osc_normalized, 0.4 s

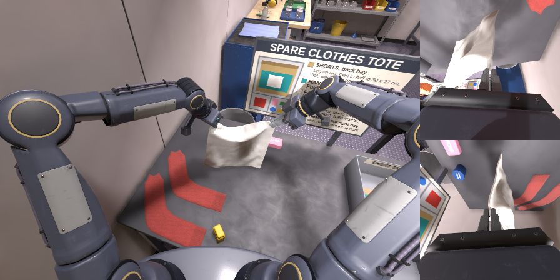R 565 -243 294, 28 49 -82, -93 33 -12, 4. L 562 -14 295, 39 -32 -87, 64 77 1, 4. Base. Head 0 49. Camera 52 -1 783, 66 0 -75, 0 -100 0

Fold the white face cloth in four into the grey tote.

[-0.006, 0.003, 0.007, 0.000, 0.000, 0.000, 0.89, -0.001, 0.008, 0.002, 0.000, 0.000, 0.000, 1.00, 0.000, 0.000, 0.000, 0.000, 0.000]
